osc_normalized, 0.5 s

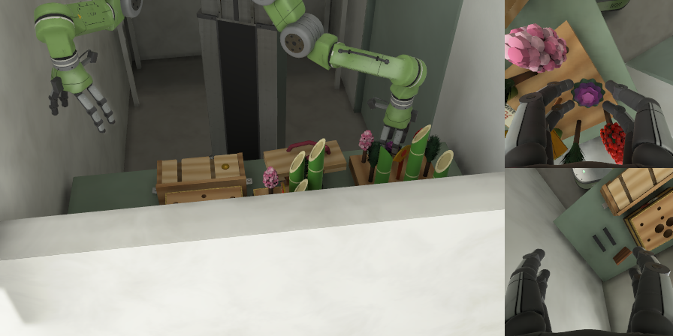R 564 -153 304, 0 0 -100, 14 99 0, 126, tips 18 -74 147, 18 74 147, -18 74 147, -18 -74 147. L 149 564 59, 0 -1 -100, -99 13 0, 46, tips 18 31 147, 18 -31 147, -18 -31 147, -18 31 147. Base. Camera 1433 644 1188, -66 -27 -70, -35 94 -3

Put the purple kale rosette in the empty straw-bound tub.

[0.000, 0.000, 0.000, 0.000, 0.000, 0.000, -1.00, 0.000, 0.000, 0.000, 0.000, 0.000, 0.000, 0.000, 0.000, 0.000, 0.000, 0.000, 0.000, 0.001, 0.001, -0.044, 0.008, 0.003, 0.000, 0.38, 0.000, -0.007, 0.003, 0.000, 0.000, 0.008, 0.000, 0.000, 0.009, 0.000, 0.000, 0.009, 0.000, 0.000, 0.000]
